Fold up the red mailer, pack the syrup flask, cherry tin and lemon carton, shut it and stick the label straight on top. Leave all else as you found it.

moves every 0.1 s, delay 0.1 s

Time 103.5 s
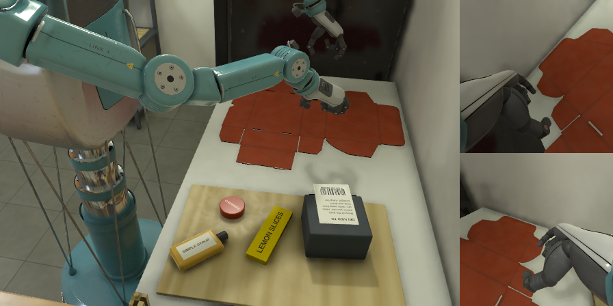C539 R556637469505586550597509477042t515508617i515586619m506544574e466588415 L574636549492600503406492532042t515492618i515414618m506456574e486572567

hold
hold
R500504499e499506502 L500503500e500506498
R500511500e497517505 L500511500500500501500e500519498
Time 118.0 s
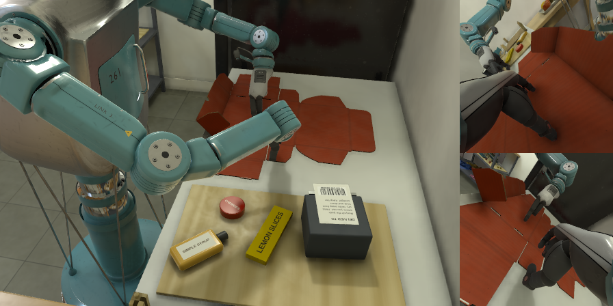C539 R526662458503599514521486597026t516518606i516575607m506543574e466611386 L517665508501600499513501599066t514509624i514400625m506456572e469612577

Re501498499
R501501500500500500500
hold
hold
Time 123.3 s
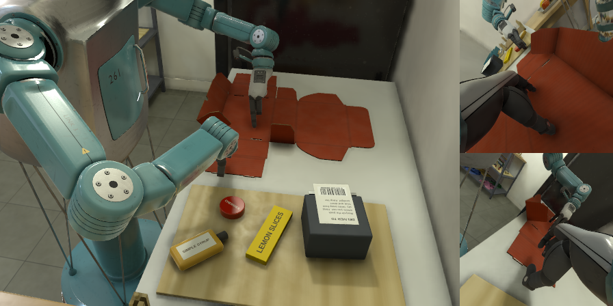C539 R493662446503599514521485597027t516518607i516575607m506543574e450604357 L517665507501600501513499599058t515502625i515402626m506456572e470612577

hold
R505510504500498500500
R508519507500496500500e508506511
R506520506
R503515503
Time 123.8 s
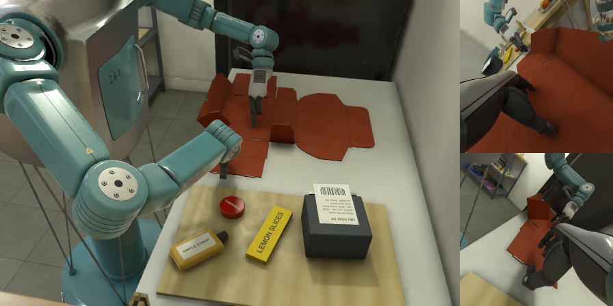C539 R494664447503599514519485597027t516518607i516575607m506543574e452605360 L517665507501600501513499599058t515502625i515402626m506456572e470612577

R502508505
R503503508
R503503511
R502502511t500501500
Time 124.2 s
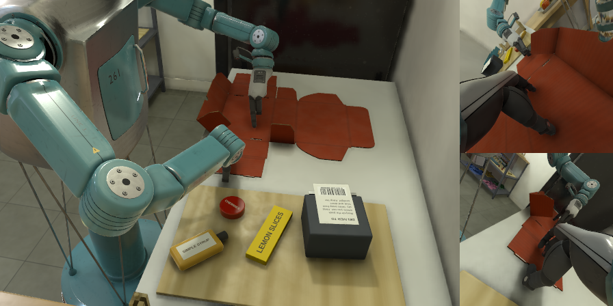C539 R496669449503599514517485597026t516518607i516575607m506543574e453607362 L517665507501600501513499599058t514502625i515402626m506456572e470612577

R501501510
R501499508
R501495508t499504499 Lt501499501i501500500
R501489508 Lt501498501m500500499
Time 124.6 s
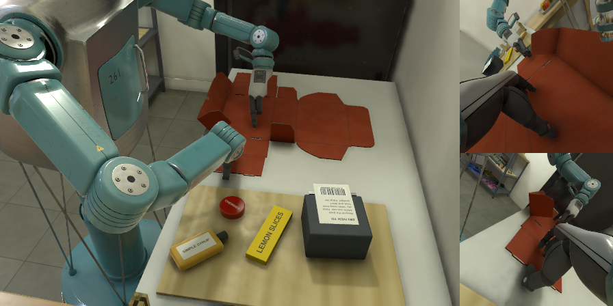C539 R496668451503599513518486597029t517516608i516575607m506543574e454607363 L517665508501600499513500599063t514507624i515402626m506456572e469612577

R502484509t499505498 Lt502497501i501501500
R503483511t499506497 Lt502495501i501502500m500500498
R503484515t498507497 Lt502495501m500500497
R503486518t498508496 Lt502496501i501500500
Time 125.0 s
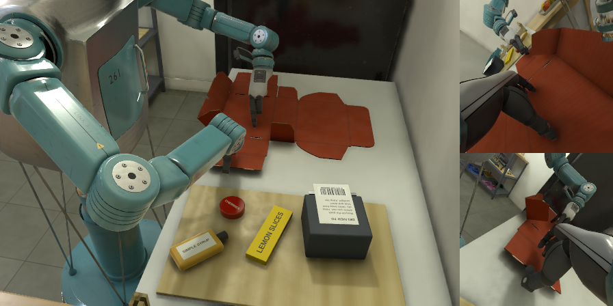C539 R496664452503599513518486597030t517515608i516575607m506543574e456605363 L517665508501600498513502599064t513508624i515402626m506456572e469612577

R504489520 Lm500500499
R505490523 Lt502495502i500497500m500500501
R505487526t497506497 Li501497500
R505484529e516493518 Lm500500502
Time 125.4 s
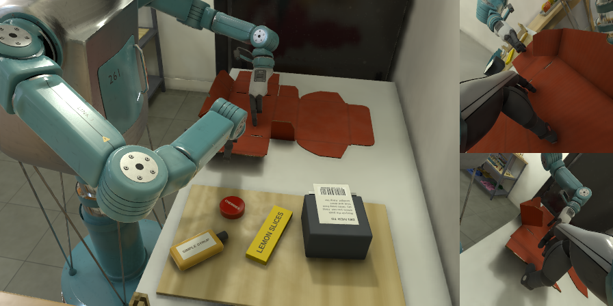C539 R497658457503599513518487597027t518517606i516575607m506543574e459603366 L517665508501600497513503599067t513512623i514404626m506456569e469612578

R505484530501499501500 Lt503490503i501501501
R506483527t498501500 Lt503483504i501509502m500500499
R505482525t500497502 Lt503475504i502518502m500500497
R505483521t501495503 Lt503473504i502520502
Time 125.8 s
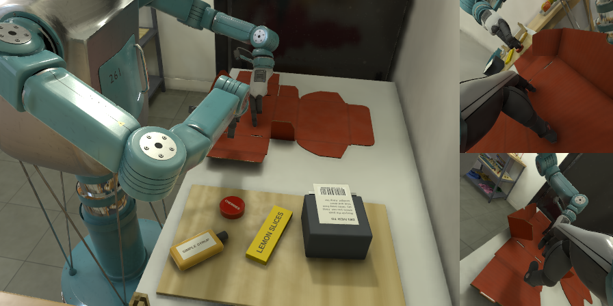C539 R499650468502599514517486598021t515523604i516575607m506543574e466600374 L517665508501600498513502599067t513511623i514402626m506456571e469612578

R501487499 Lt503472504i502521502m500500497
R497491473 Lt502481503i501513502m500500497
R494494454 Lt502488502i501507501m500500497
R493497450 Lt502493501i501502500m500500497
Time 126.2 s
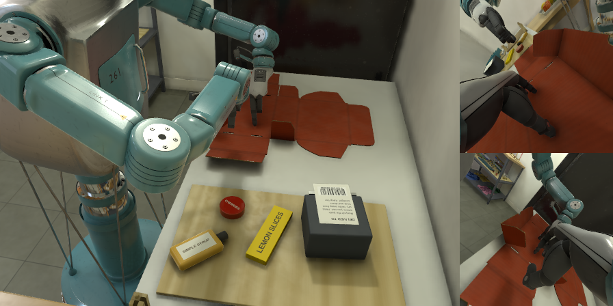C539 R499644471502599514517486597025t516519606i516575607m506543574e467598373 L517665508501600498513502599058t513505625i515407627m506456567e469612577

R495500468 Lt502496501i501499500
R499501489 Lt502497501i501498500m500499499
Lt502499501i501496500m500500501
Lt502500500i501495499m500500503
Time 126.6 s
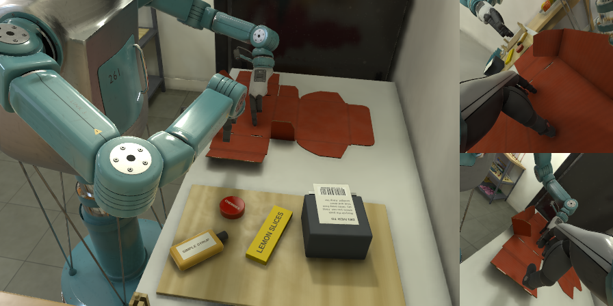C539 R496642455503599515517485597026t516519607i516575607m506543574e459597362 L517665508501600498513502599058t513504625i515407627m506456564e469612577

R501501500500502501500t500503500i500498501 Lt502499500i501497499m500501504
R501501497502510504500t501505500i501496501e495499494 Lt502494501i501501500m500500502
R502502494505519507500i501495501 Lt502490502i501505501m500500499
R502503492506525509500i501495500 Lt502491502i501503501m500500497
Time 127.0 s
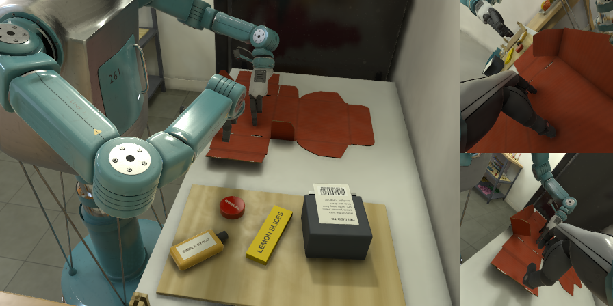C539 R496642454501599516524485596023t516521607i516574608m506543574e458596361 L517665508501600499513501599058t513505625i515408627m506456567e469612577

R501504490507529510500i500495500 Lt502492501i501501500m500500497
R500503490508530510500i500495500 Lt502493501m500499498
R500503490508530511500t500502500i500495500 Lm500499498
R501503491508530511500t500503500i501495500 Lt502495501i501500500
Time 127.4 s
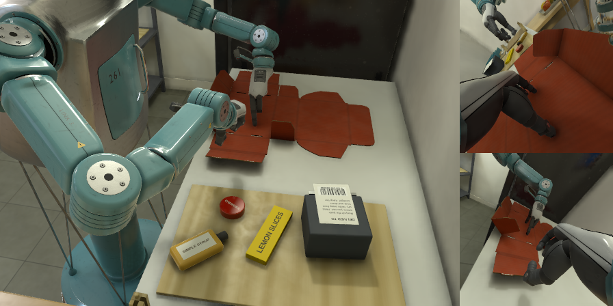C539 R496643451497597525557482580017t517524607i517568608m506543574e450600355 L517665508501600498513501599058t513505625i515407627m506456564e469612577

R501503491507530511500t500504500i501495500 Lt502497501i500498500m500500501
R500504490507530511500t501504500i501495500 Lt502498501i500497500m500501503
R500504490508530510500t500504500i500495500 Lt502499500i500496499m500501504
R500504490508530510500t500504500i500495500 Lt502500500m500501504
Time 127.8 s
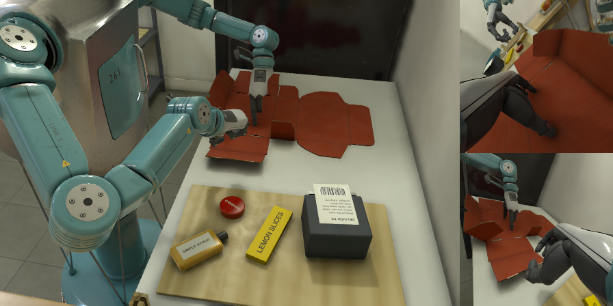C539 R496644447496592539591487540010t517528607i518562608m506543574e442608354 L517665508501600499513501599059t513505625i515406627m506456565e469612577

R500505491507528510500t500504500i500495500e489516504 Lt502496501i501499500
R500516495505520508500t500504500i501494500e490515505 Lt502496501i501498500m500499500
R501529498503512505500t500504499i501494499e489516506 Lt502497501i501497499m500499499
R501536500t501504499i501495499e488515507
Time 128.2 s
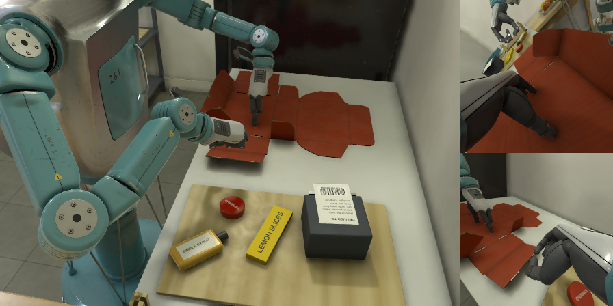C539 R495647443501587549600498502002t517532607i519556609m506543574e436616355 L517665508501600499513501599059t513505625i515406627m506456568e469612577

R501537502e490513507
R502535504500500500500t500503500e492512508
R503530507t500503500e496513510 Lt502496501i501498500
R503518514t500503500e502512514 Lt502495501i501499500m500500499
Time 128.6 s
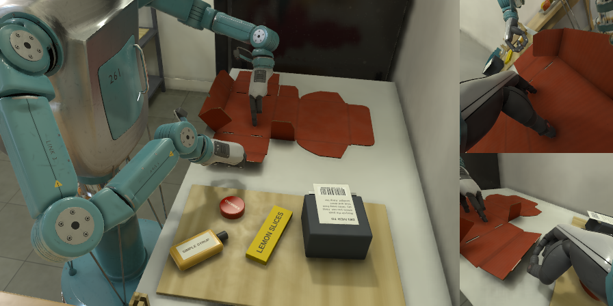C539 R496662444501587550600500498000t518536606i519551608m506543574e431622358 L517665508501600499513501599059t513505625i515407627m506456567e469612577

R504506518t500504500e508510515 Lm500500498
R505496516t500505500
R504492515
R504494515t500502498i500498499m500500499
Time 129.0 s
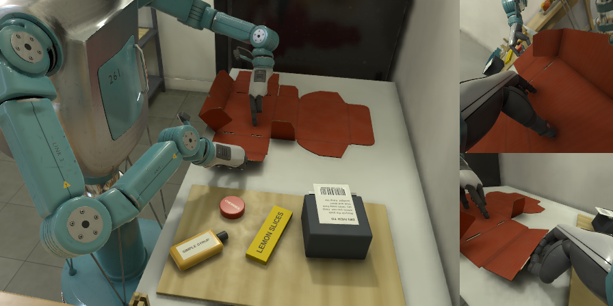C539 R497666449502586550600499497000t518539607i519551608m506543574e433626363 L517665508501600498513501599060t513506625i514406627m506456566e469612577

R504499517m500500497 Lt502496501i501498499
R504508522 Lm500500501
R505516529i500499499m500500497 Lt502496501i501497499
R507513523503499501500m500500497 Lt502497501i501496500m500500502
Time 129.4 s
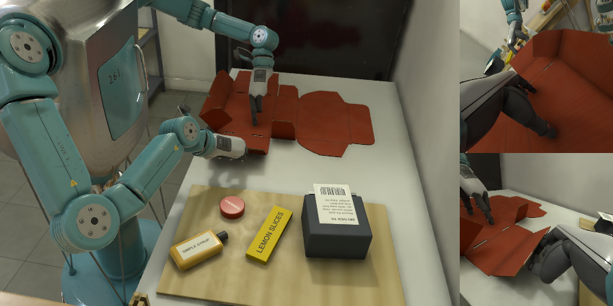C539 R497664455503586551600499497000t517539606i519550607m506543572e435628368 L517665508501600498513502599061t513507624i514406627m506456565e469612578

R504510516506499501500i500499499 Lt502498501m500501503
R502507509505500500500 Lt502499500i501496499
R502503503502500500500 Lt502500500m500500503
Li501497499
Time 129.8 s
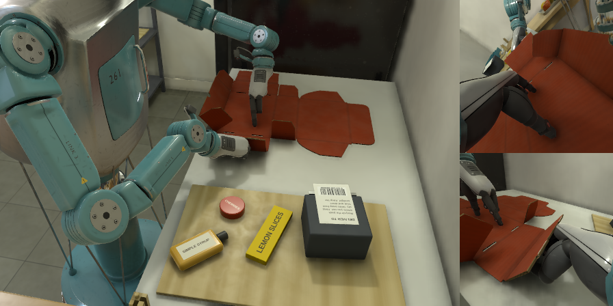C539 R499668462502583555600500497000t517539606i519551607m506543569e436632373 L517665508501600499513501599061t513506625i514404626m506456568e469612577

Rt500501499 Lm500500502
Li501497500m500500502
hold
hold
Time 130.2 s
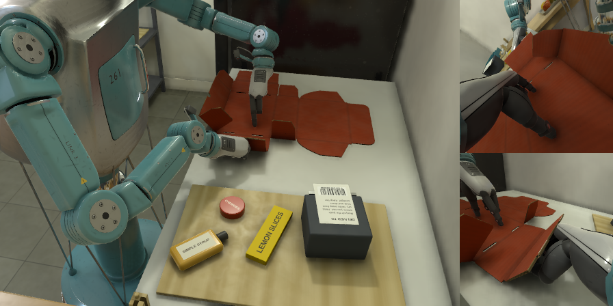C539 R499669463502583556600499497000t517539606i519551607m506543569e436632373 L517665508501600499513501599063t513507624i515402626m506456571e469612577

Lm500500501
Lt502498501
Lt502496501i500502500m500500499
Lt502495501m500500498
Lt502493502i500505501m500500497
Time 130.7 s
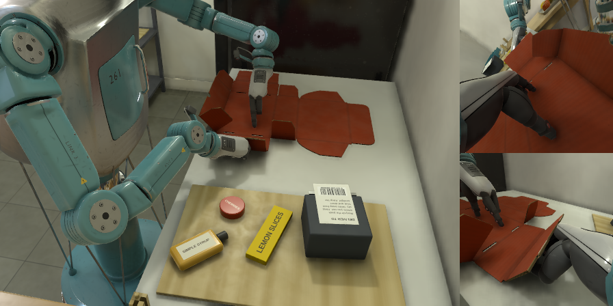C539 R499669463502583556600499497000t517539606i519551607m506543569e436632373 L517665508501600499513501599064t513507624i515401626m506456572e469612577

R501501502501500500500 Lt502495501i500503501m500500497
R502501507503500500500 Lt502496501i500502501m500500497
R502500508 Lt502497501i501501501m500500499
R502496506 Lt502498501i501500500m500500501
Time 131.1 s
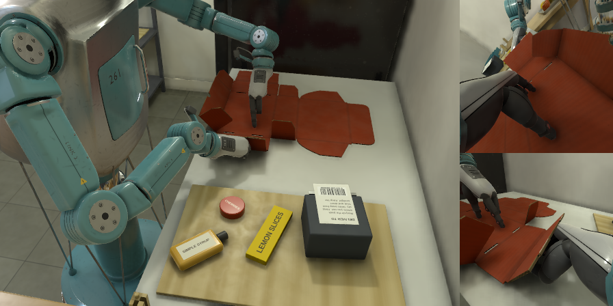C539 R500669464502581558600499497000t517539606i519551607m506543569e436632374 L517665508501600499513501599064t513508624i514402626m506456568e469612577

R502492506 Lt502496501i501501500
R502489506e508495501 Lt502492502i501505501m500500501
R502487507 Lt502488503i501508502m500500497
R502486508500499501500
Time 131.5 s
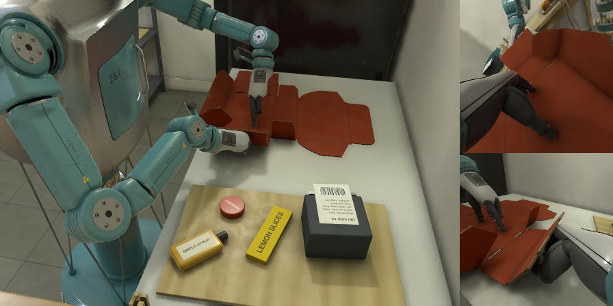C539 R500665465503581558600499497000t517539606i519550607m506543569e437632375 L517665507501600499513501599063t513508624i515404626m506456569e469612577

R502484510 Lm500500497
R503483512 Lt502488502i501508501m500500497
R504483514
R504484515
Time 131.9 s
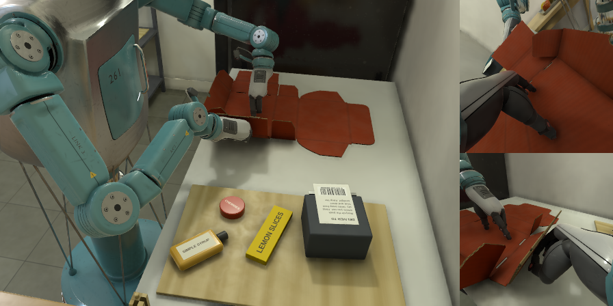C539 R500659469502581559600500497000t517539606i519551607m506543569e441631377 L517665508501600498513501599063t513507624i515403626m506456565e469612577

R504486517 Lt502489502i500508502m500499498
R504488517 Lt502492502i500505502
R504492516500500500500 Lt502494502i500503501m500499500
R504494515 Lt502495501i500502500m500500502
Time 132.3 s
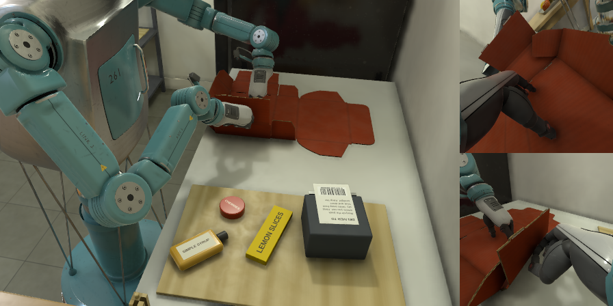C539 R502652476501581559600500498000t517539606i519551607m506543569e446630383 L517665508501600499513501599063t513507624i515403626m506455563e469612577

R502499506498500500500 Lt502494501i501502500m500501503
R500505492494500500500e504496495 Lt502490502i501506501
R497510479492500500500e499494484 Lm500500499
R495512471493500501500e492495476 Lt502491502i500503501
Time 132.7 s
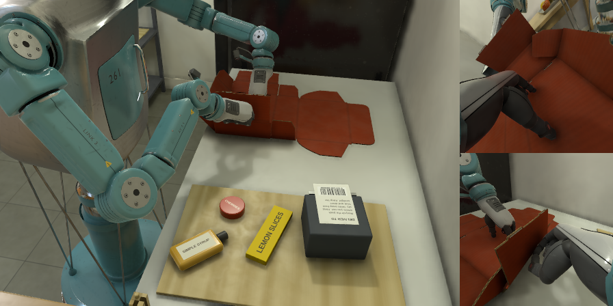C539 R502652476502584554600499497000t517539606i519550607m506543569e448630385 L517665507501600499513501599063t513508624i515404626m506456565e469612577

R494509464e486494469 Lt502492502i500502501
R493504458498500500500e482491462 Lt502493502i500501501
R494491462499500500500 Lm500500501
R496473474 Lm500500502
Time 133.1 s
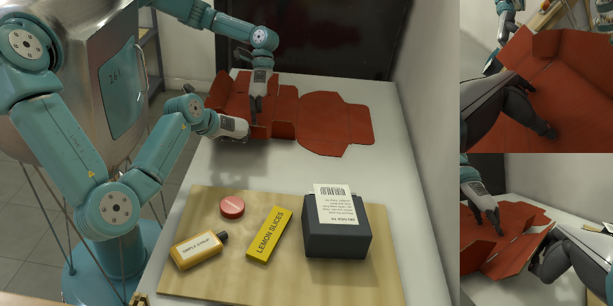C539 R498655459502587550600499497000t517539606i519551607m506543569e443627372 L517665508501600499513501599063t513507624i514403626m506456564e469612577

R499466486
R500469494 Lt502496501i501502501
R501479498 Lt502497501i501501501m500500502
R501491500 Lt502498501i501500500m500501503
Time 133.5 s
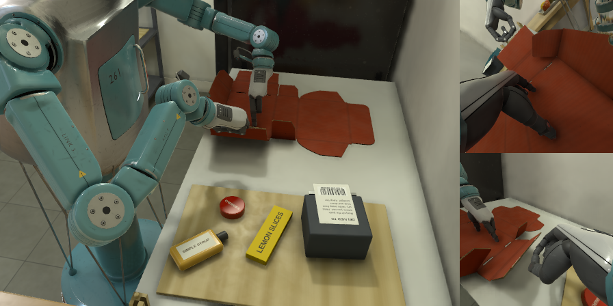C539 R497641454502587550600499497000t517539606i519551607m506543569e443621365 L517665508501600499513501599063t513507624i515402626m506456566e469612577

Lt502496501i500502500
Rt500502499 Lt502491502i500505501m500500501
Lt502488502i501508501m500499498
Lm500500497
Ri500499500 Li501506501m500500497
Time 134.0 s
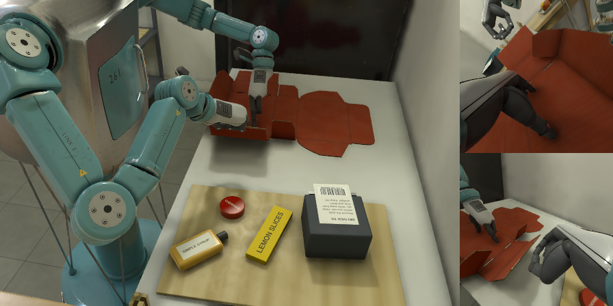C539 R497640453502587550600500497000t517539606i519551607m506543569e444620365 L517665507501600499513501599063t513508624i514404626m506456568e469612577

Rt501499503i499505506 Lm500500497
Rt500486514i496522517m500500501
Rt498466519i494542518m500500502
Rt497458514i497545509m500501504
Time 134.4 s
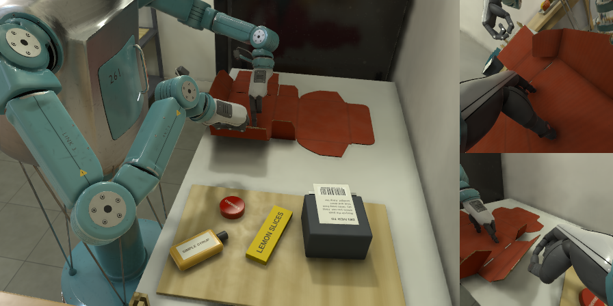C539 R497640453502587550600500497000t517538608i519553611m506543569e444620365 L517665507501600499513501599063t513508624i515405627m506456564e469612577

Rt500464504m500500505
Rt500481499i502515497
Rt500491498
Rt499496499
